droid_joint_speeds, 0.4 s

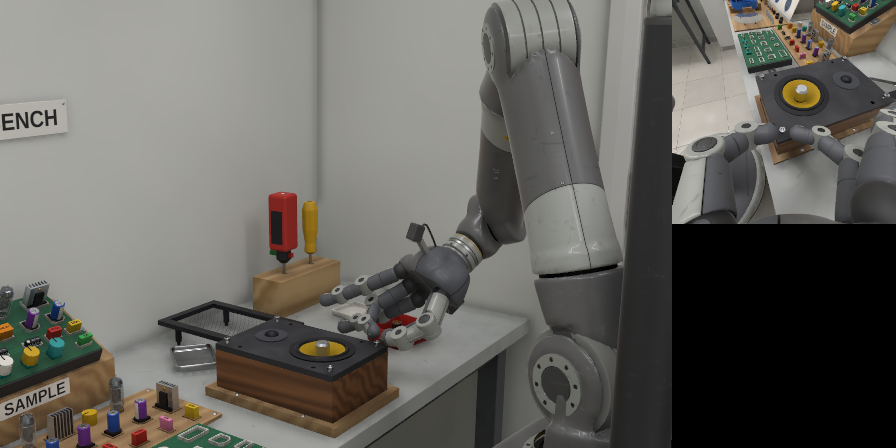R joints 14 17 -31 126 20 105 -92, 421 -53 893, 19 82 -54, 97 -25 -3, 14, tips 0 -20 158, 30 122 160, 0 17 160, -30 122 159. Torso joints 573. Base. Camera -342 869 1341, 66 -72 -23, -74 -68 1

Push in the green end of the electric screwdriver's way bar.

[-0.02, -0.14, 0.00, -0.05, -0.10, 0.09, 0.12, 0.90, 0.000, 0.000, 0.000, 0.000, 0.004, -0.004, 0.000, 0.000, 0.000, 0.000, 0.003, -0.003, 0.000, 0.000, 0.000, 0.000]
